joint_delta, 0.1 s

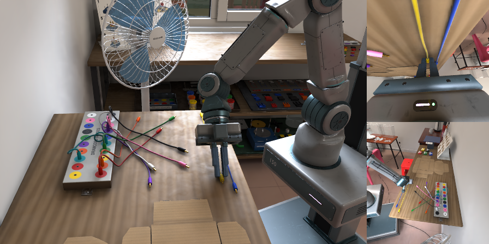R joints 5 13 -6 126 63 53 54, 485 86 16, 23 67 -71, -94 33 0, 8. Torso joints 303. Camera 869 646 545, -38 -78 -50, -90 43 2

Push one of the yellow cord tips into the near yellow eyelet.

R499503500500501494499492
